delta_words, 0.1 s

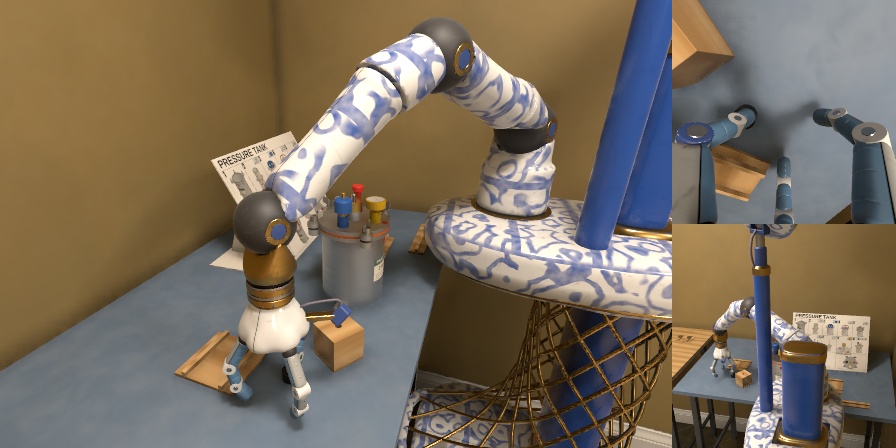R -80 421 416, 1 100 -1, -40 0 -92, 75, tips 0 -45 147, 39 22 146, -39 23 147. Base. Camera 453, 0 38 93, 100 0 0

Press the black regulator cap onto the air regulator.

R right 1 down 2 open 1t500500501i500500500m500500500 B500500500
